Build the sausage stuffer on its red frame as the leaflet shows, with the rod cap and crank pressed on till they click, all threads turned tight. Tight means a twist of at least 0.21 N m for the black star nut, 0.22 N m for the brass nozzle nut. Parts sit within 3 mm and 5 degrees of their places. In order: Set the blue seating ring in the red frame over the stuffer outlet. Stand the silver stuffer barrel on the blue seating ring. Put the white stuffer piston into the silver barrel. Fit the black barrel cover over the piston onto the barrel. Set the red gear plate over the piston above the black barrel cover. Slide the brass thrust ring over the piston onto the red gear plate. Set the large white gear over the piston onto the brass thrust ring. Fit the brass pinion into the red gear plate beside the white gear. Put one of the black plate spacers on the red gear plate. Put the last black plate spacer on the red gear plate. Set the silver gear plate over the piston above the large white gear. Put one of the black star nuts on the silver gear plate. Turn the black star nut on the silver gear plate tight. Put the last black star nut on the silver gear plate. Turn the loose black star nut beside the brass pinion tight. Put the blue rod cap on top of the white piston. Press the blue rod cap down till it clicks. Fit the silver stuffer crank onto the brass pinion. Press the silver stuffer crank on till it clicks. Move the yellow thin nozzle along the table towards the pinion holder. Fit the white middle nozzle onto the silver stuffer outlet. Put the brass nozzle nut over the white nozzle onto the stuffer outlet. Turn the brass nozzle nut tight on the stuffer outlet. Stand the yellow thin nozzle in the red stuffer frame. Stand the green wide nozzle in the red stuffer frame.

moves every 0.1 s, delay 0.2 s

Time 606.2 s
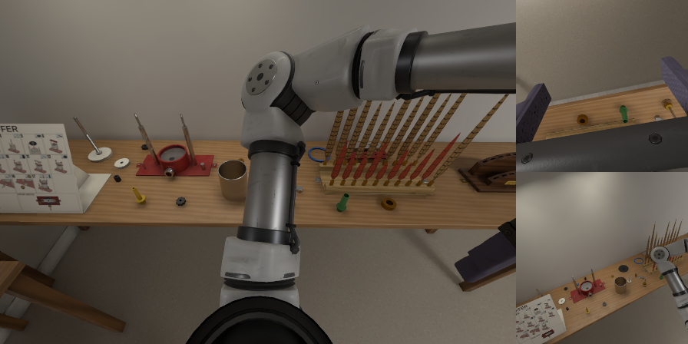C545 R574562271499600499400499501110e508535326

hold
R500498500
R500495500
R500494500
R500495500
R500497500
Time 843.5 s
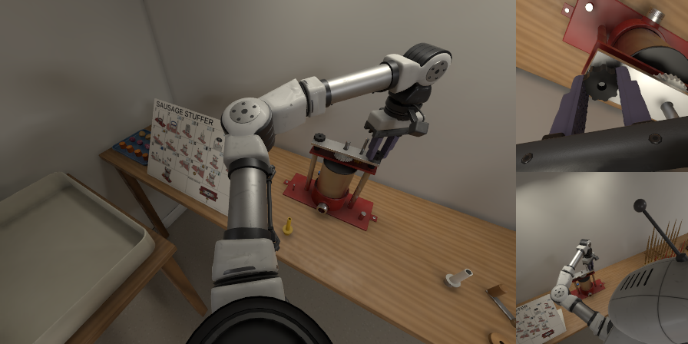C545 R582594359500600499400500504029e496554335

R500498499500557499500
R500498499500557499500
R500498499500544499500
R500498500499523499500
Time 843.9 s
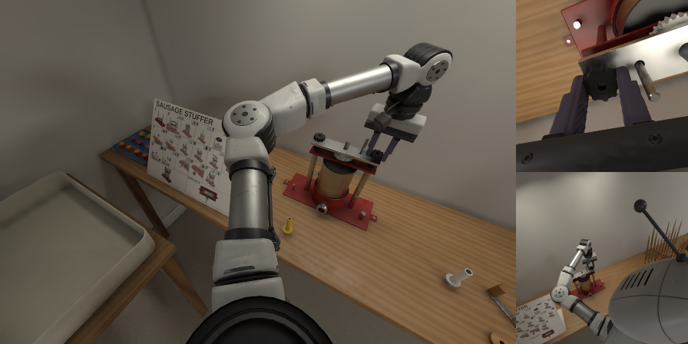C545 R582594359500600500435500576029e497558335

hold
hold
hold
hold
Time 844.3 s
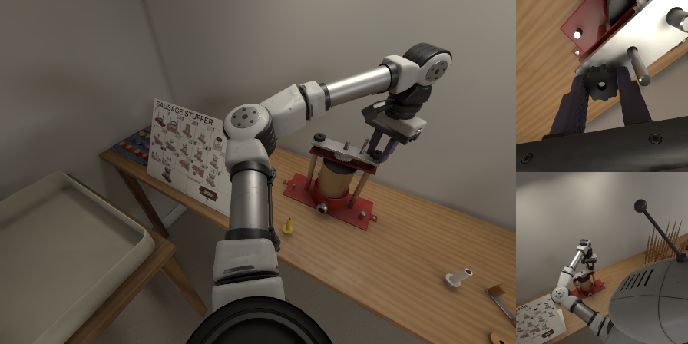C545 R582594359500600500451500587029e497558336

R500498500500500500510
hold
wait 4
R500499500
R500488499
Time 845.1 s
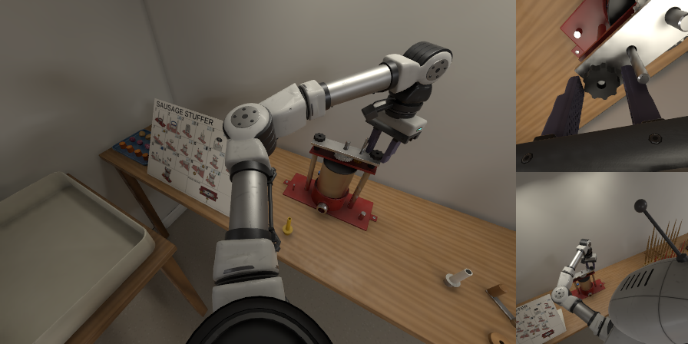C545 R582593359500600500451500587039e497558336

R500477499500496500500
R500481500500477500500
R500493500499457500500
R500500500499446500500
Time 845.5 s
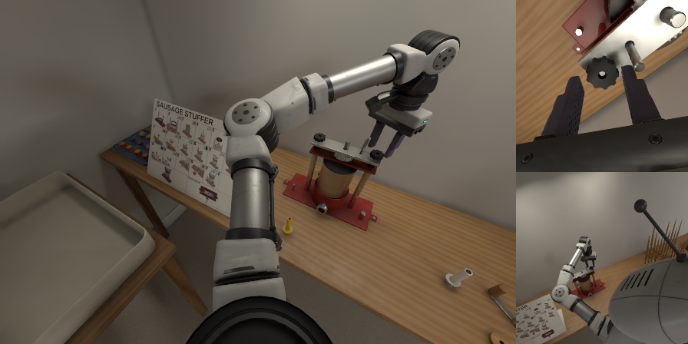C545 R582588359500600500447500584039e498556335

R500501500500443500500
R500500500500443501500
R500500500500443501500
R500500500500443500500
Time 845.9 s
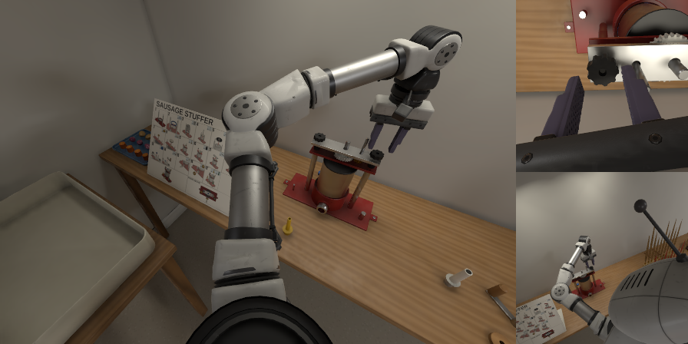C545 R582587359500600500403500524039e497552334

R500500500500443500500
R500500500500444500500
R500500500500444500500
R500500499500443500500
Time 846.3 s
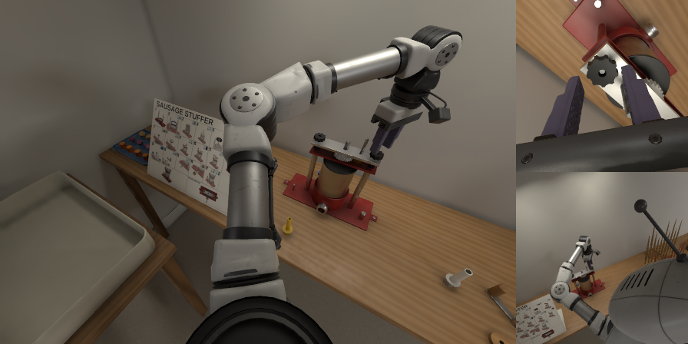C545 R582587359500600499416500445039e497548333

R500500500500443500500
R500500500499443500500
R500500500500443500500e500496499
R500500500500443501500
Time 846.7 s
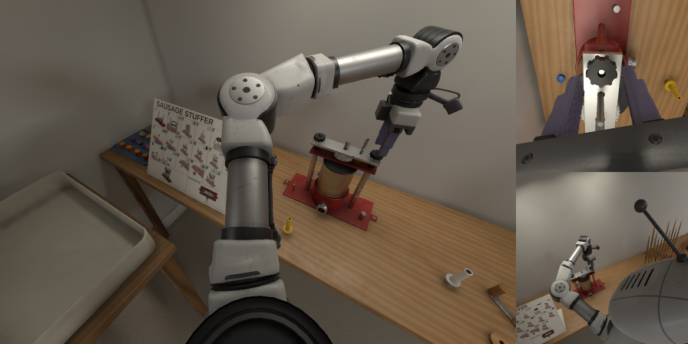C545 R582587359500600500483500401039e497543331

R500500500500444500500e501499500
R500500500500444500500e499501500
R500500500500443500500e500501500
R500500500500443501500e500503501
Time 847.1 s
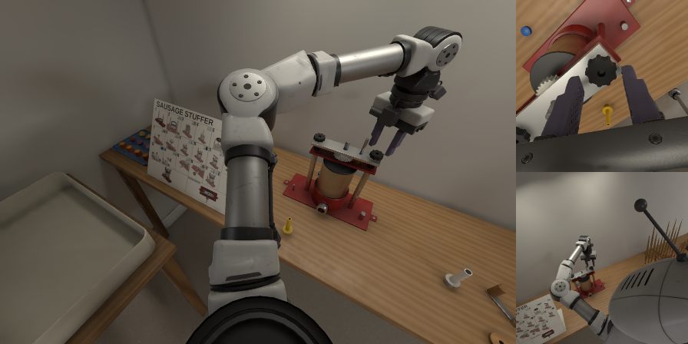C545 R582587359500600499568499426039e496542330

R500500500500443501500
R500500500500443500500e500501501
R500499500500443500500e500502501
R500500500500444500500
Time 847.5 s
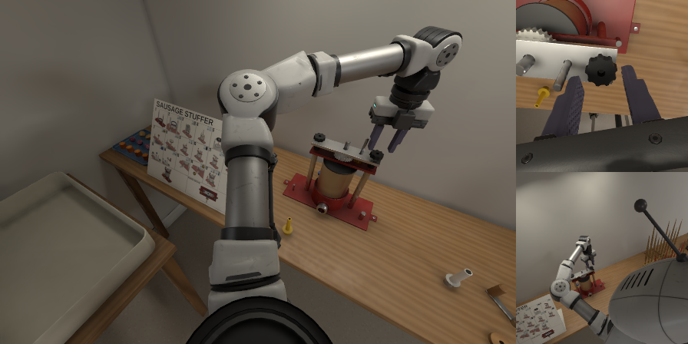C545 R582587359500600499599500489039e497542330

R500500500500444501500e501501500
R500500500500443501500
R501500500500443500500e500496498
R500500500500443500500
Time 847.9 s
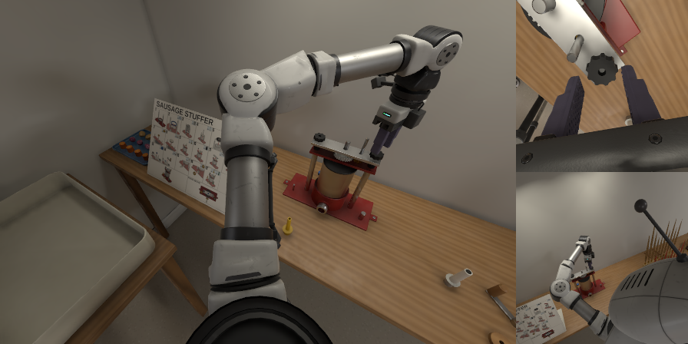C545 R582587359500600499569501572039e497542330

R500502499500447500500
R500514500500466500500
R500524500500487500500
R500520500
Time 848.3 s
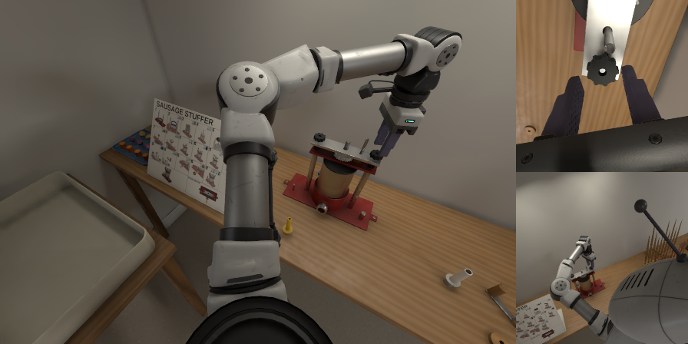C545 R582589359500600500507500600039e496538329

hold
R500500500500500500500
R500499500500500500461
R500500500
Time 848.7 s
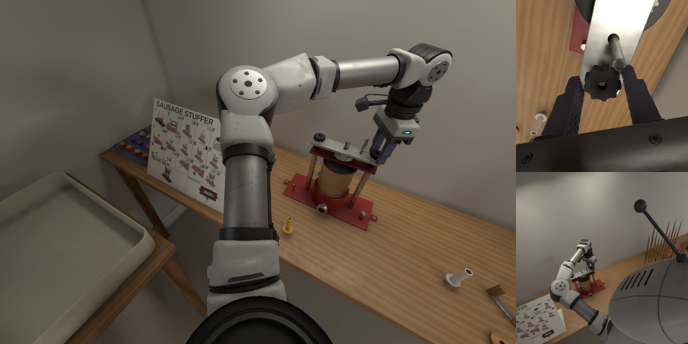C545 R582594359500600500504500600039e496540329

hold
hold
hold
hold
R500500499499504500500
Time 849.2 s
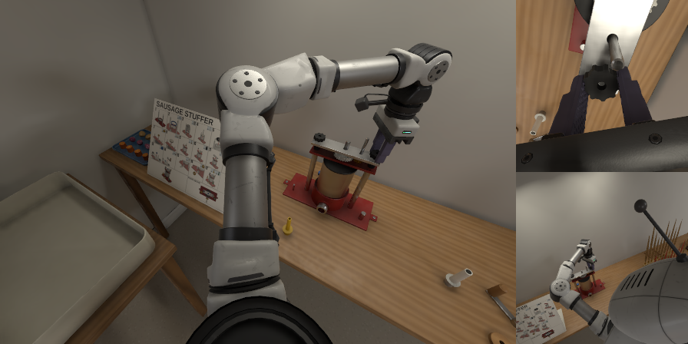C545 R582594359500600500505500600029e496540329

R500500499499523500500
R500500499500543500500
R500500500500554500500
R500500500500556500500
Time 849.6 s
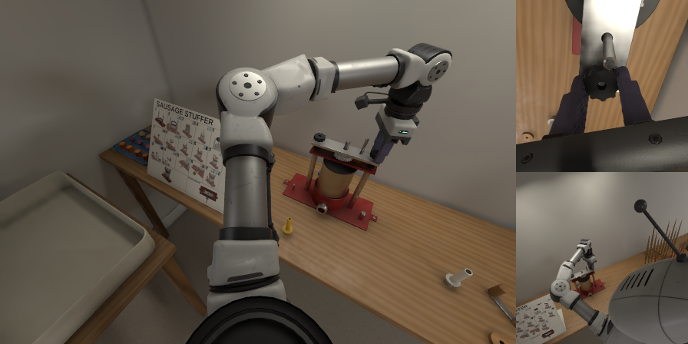C545 R582594359500600500535500594029e496542330

R500500500500557500500
R500499500500557500500
R500499500500557499500
R500499501500556499500
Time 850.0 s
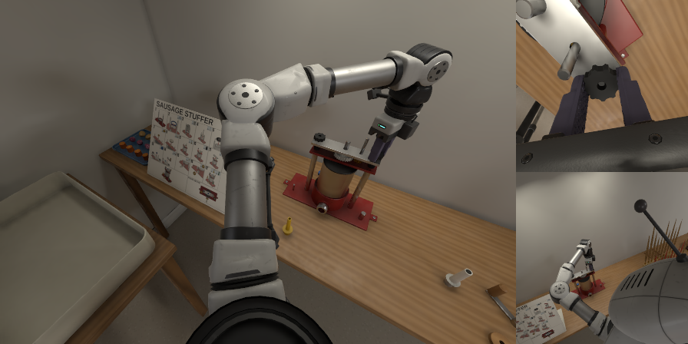C545 R582594359500600500592500539029e496547332

R500499501500556499500
R501499501500557499500e502514505
R501499501500557499500
R501499501500557499500
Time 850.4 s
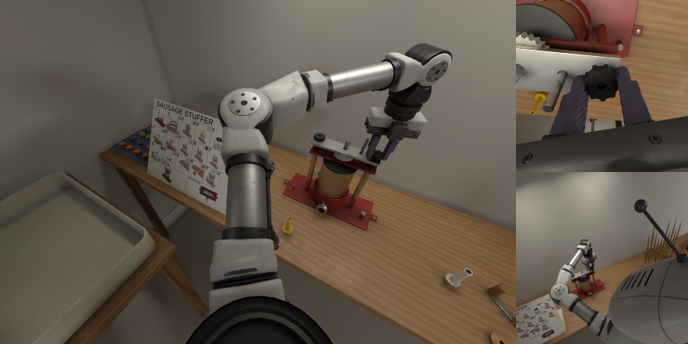C545 R582594359500600499591500460029e496552334

R501499501500556499500
R501499501500556499500
R501499500500557499500e499497499
R501499500499557499500
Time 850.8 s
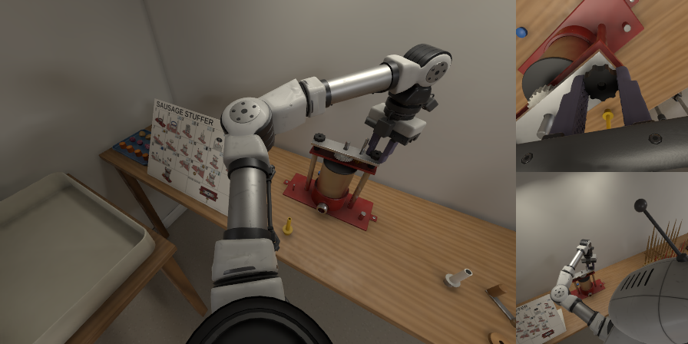C545 R582594359499600500534500406029e496556335

R501499500499557499500
R501499500499557499500e501503501
R502499500500557499500e499493498
R501499499500557499500
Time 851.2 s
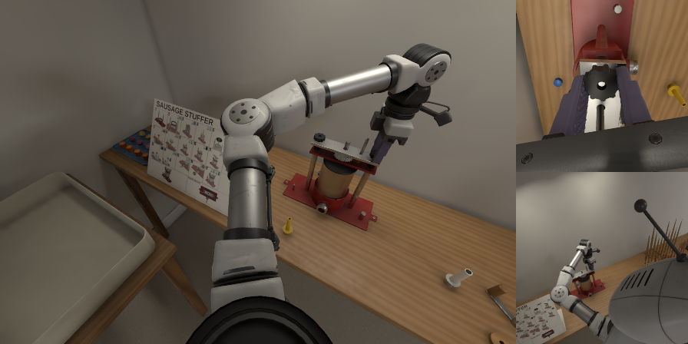C545 R582594359500600499454499411029e496556335

R501499499500557499500
R501499499500558499500
R501499499500558500500e501496499
R500499500501558500500
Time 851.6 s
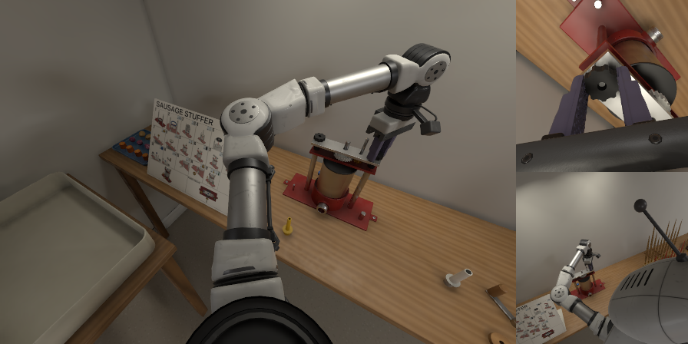C545 R582594359500600499404500471030e496556335

R500499501501558499500
R500499500500555500500
R501500500500535500500
R500500500500514500500
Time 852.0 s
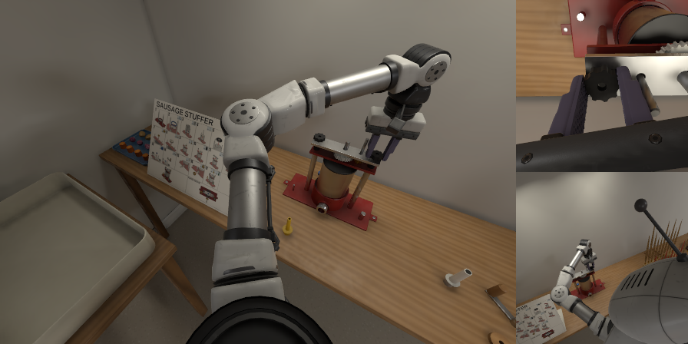C545 R582594359500600499409500541030e496556335

hold
R500500500
R500500500500505499500
R500500500500521499500
